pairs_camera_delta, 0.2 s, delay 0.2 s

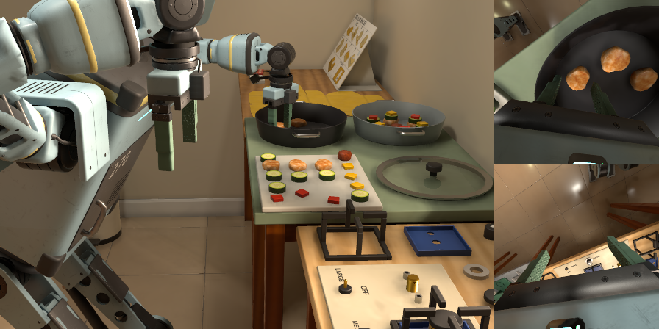R -100 -25 938, 0 93 36, 19 -36 91, 110. L 97 -115 1902, 0 93 36, 66 -27 70, 57. Base. Camera 629, 0 -93 -36

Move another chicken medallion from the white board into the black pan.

R: position x=+0 y=+0 z=+0 | L: position x=+7 y=-26 z=-74 rotation rx=+0.0 ry=+0.1 rz=+0.0 | base forward=+0 left=+0 turn_left=+0.0
